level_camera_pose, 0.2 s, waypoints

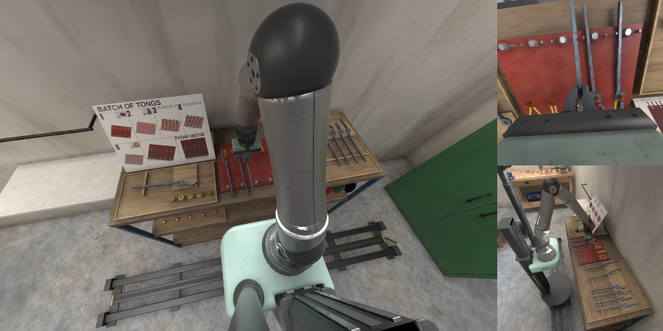R -7 609 417, 1 100 0, -99 1 -17, 9. Base. Camera 684, 0 85 53, 100 0 0
R498652354501600500401501483009 B500500500

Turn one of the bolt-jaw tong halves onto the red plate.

R504654357501600500403501476000
